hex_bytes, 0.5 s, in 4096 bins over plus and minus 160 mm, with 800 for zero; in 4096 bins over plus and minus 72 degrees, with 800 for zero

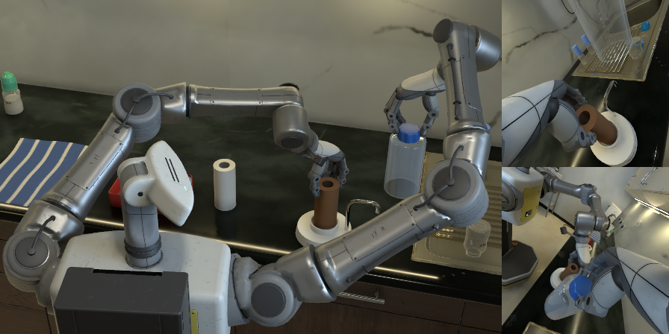R 346 929 1445, 0 100 0, -95 0 33, 38, tips 14 25 134, 25 80 135, 6 79 135, -11 72 131. L 177 1125 1493, 0 100 0, -76 0 -65, 46, tips 14 -21 134, 25 -83 135, 7 -82 135, -11 -77 131. Base. Camera 1271, 0 58 81, 100 0 0

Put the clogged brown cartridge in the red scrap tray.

8017FB801800800800C5D7F380080080080080080080080080080080065B8FE45180780A7A9B3E800800800800800800800800800800800800800800800
